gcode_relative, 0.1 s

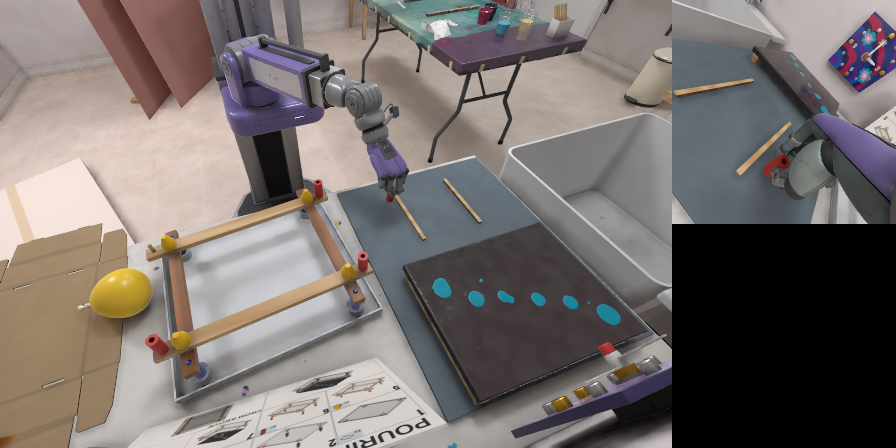R 623 238 68, 0 0 -100, 97 25 0, 10, tips 16 35 121, 23 60 122, 6 60 122, -8 29 71, -16 30 61. Base. Camera 1147 -75 639, -62 19 -76, 32 95 -3

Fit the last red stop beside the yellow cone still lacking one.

G91 G1 X0.4 Y-15.0 Z16.7 A0.0 B0.0 C-0.7 S0.0
M100 (ring) 0.1 -0.3 -1.1
M100 (little) -0.5 -0.5 -1.6
